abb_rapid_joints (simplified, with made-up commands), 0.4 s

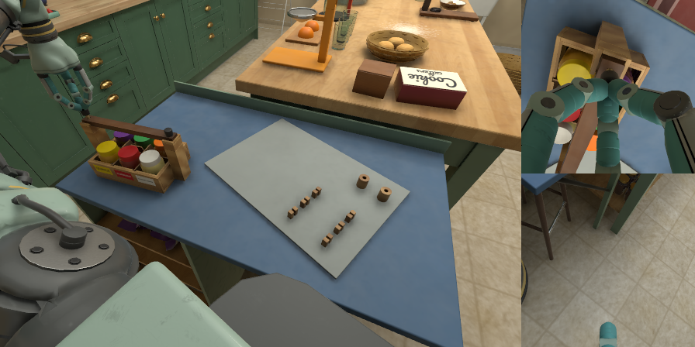R joints 131 26 100 126 25 129 54, 289 -435 199, 64 52 -57, 54 -83 -15, 142, tips 0 -82 147, 71 41 147, -71 41 147. L joints 51 94 -31 62 -151 140 -16, 260 747 187, 0 -1 -100, 33 94 -1, 0, tips 0 8 147, 7 -4 147, -6 -3 147. Torso joints 287. Base. Head 38 46. Camera 87 51 524, 55 42 -72, 61 -79 0
T_ROB_R: MoveAbsJ [131.0,26.3,99.9,125.6,24.7,129.0,54.0], v10, fine, tool0;
T_ROB_R: g_MoveTo 142.1;
T_ROB_R: Set_thumb [0.0,-81.8,146.7];
T_ROB_R: Set_index [70.7,40.8,146.7];
T_ROB_R: Set_middle [-70.7,40.8,146.7];
T_ROB_L: MoveAbsJ [50.9,94.0,-30.7,61.8,-151.1,140.1,-15.5], v10, fine, tool0;
T_ROB_L: g_MoveTo 0.0;
T_ROB_L: Set_thumb [0.0,7.7,147.2];
T_ROB_L: Set_index [7.1,-3.7,147.3];
T_ROB_L: Set_middle [-5.7,-3.4,147.4];
Set_torso [287.5];
Set_base [0.0,0.0,0.0];
Set_head [37.8,46.0];

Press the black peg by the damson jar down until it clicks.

T_ROB_R: MoveAbsJ [131.0,26.1,99.9,125.8,24.7,129.0,54.0], v10, fine, tool0;
T_ROB_R: Set_middle [-70.7,40.8,146.8];
T_ROB_L: MoveAbsJ [54.1,95.5,-41.5,63.3,-138.8,129.1,-7.0], v150, fine, tool0;
T_ROB_L: g_MoveTo 0.2;
T_ROB_L: Set_thumb [0.0,0.8,144.2];
T_ROB_L: Set_index [-1.9,1.3,142.3];
T_ROB_L: Set_middle [4.3,2.6,142.4];
